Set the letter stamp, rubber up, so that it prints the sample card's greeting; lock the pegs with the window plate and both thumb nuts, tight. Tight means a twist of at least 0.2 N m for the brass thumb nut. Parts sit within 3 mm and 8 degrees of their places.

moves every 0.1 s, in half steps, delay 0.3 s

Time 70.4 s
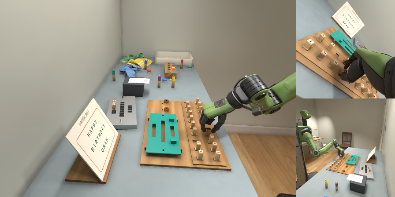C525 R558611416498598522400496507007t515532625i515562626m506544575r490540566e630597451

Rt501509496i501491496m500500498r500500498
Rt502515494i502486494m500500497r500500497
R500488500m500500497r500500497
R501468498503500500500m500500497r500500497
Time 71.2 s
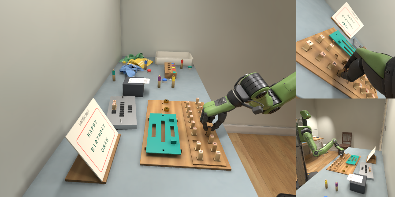C525 R558608416498597522400496507001t515535624i516557626m507544571r490540563e629596451

R469434423496472502500
R463450411492472501500m500500497r500501498
R460464404492472501500
R459474400492472501500m500500497r500501499
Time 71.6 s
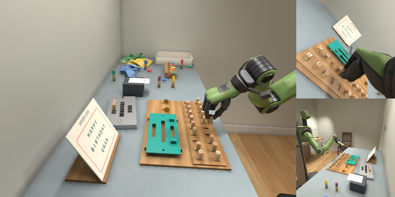C525 R555592410493597524400494495001t515535624i516557626m507544568r490541559e622592442

R458484397492472501500
R458490394493472502500
R458494394495472504500m500501499r499501499
R457496396496472505500
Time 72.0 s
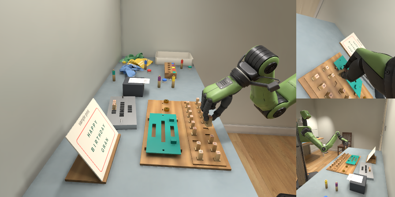C525 R547584390489598517403494475001t515535624i516557626m507544564r490542557e616587424

R457498396499472504500
R458500394499472504500
R458502397501474506500
R462502402501476506500
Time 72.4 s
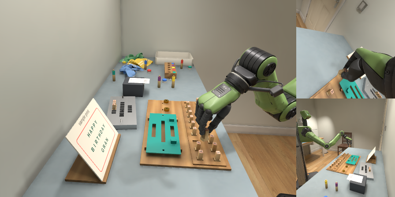C525 R538582368485598511410491456002t515535624i516557626m507545563r489543556e614579408

R466502413502478507500
R470500424502480507500
R479502446501486506500
R490502474
